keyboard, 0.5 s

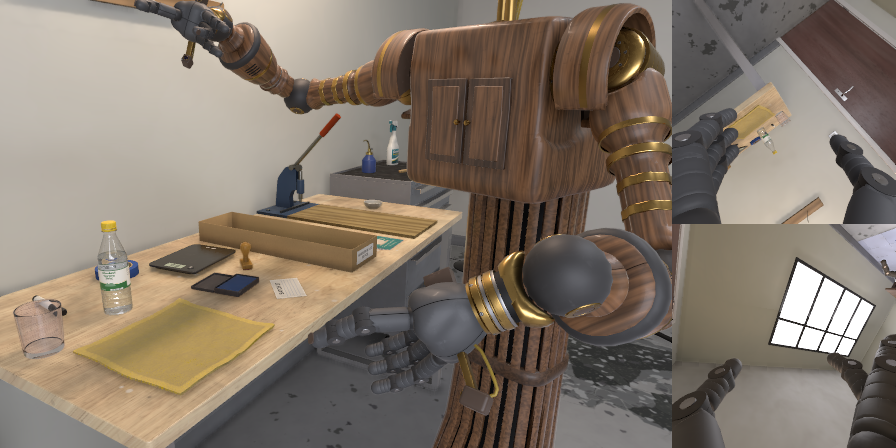R -307 -132 958, -13 9 -99, 92 39 -8, 95, tips 0 -57 145, 23 101 131, 0 56 146, -23 100 132. L 25 279 482, -83 50 25, -55 -62 -56, 103, tips 0 61 145, 23 -59 147, 0 -59 147, -23 -59 147. Camera 499, 0 26 97, 100 -1 0

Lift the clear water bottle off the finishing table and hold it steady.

R> a81 f12 w11 k28 e9 l39 x1 L> a121 f36 w51 i23 q7 l2
